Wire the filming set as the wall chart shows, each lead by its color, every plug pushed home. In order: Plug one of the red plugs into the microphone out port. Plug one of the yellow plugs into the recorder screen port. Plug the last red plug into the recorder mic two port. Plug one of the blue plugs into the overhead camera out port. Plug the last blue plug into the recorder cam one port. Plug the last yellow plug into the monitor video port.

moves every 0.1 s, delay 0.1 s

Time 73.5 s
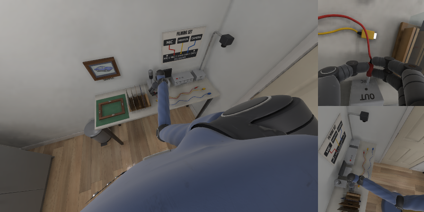C556 R488720438480598493411479460004t500485659i515511660m485512661e510674313

R498499503499501500500
R497498505
R497498505499501500500
R497498503
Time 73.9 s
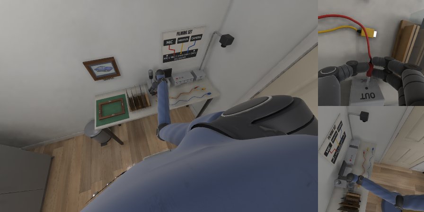C556 R487720439480598492410478461004t500485659i515510660m485512661e510673315

R498498503
R498498503500500500500
R498499503
R498501502
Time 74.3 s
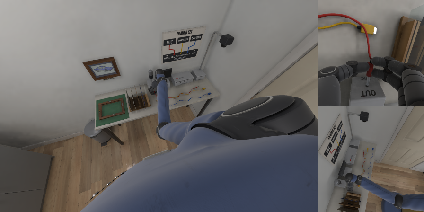C556 R487720441480598492410478462004t500485659i515510660m485512661e510672317

R499501501
R499500501t500515491i500488494m500487493
R498499502
R498498502
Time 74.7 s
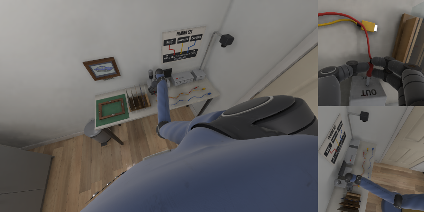C556 R486721443480598492410478462004t500485659i515510660m485512661e510671319

R499498502
R499498502
R499498501
R499497500
